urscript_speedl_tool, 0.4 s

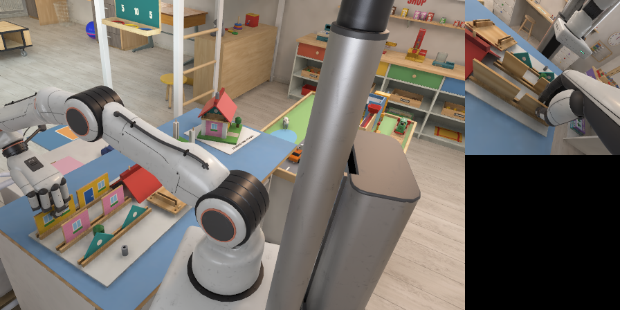R -479 741 792, 0 100 0, 87 -1 -49, 0, tips 23 59 175, 31 81 176, 6 81 175, -14 57 94, -31 56 84. Base. Camera 819, 5 53 84, 100 -9 0

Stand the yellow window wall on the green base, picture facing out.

speedl(in_tool([0.000, 0.000, -0.086, 0.00, 0.00, 0.00]), a=5)
rq_move(254)
set_thumb([0.000, 0.000, 0.000])
set_index([0.000, 0.000, 0.000])
set_middle([0.000, 0.000, 0.000])
set_ring([0.000, 0.000, 0.000])
set_little([0.000, 0.000, 0.000])
set_base([0.000, 0.000, 0.000])
